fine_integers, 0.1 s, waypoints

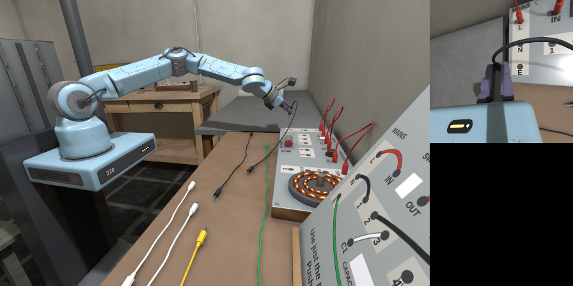R 705 392 109, 71 29 -65, 16 -95 -25, 11. Base. Camera 693 -494 304, -31 88 -35, 95 31 -7
70470,39184,10915,-26055,-685,-11316,1082,0,0,0

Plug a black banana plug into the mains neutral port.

71975,37518,11253,-26084,-1550,-12108,0,0,65,0
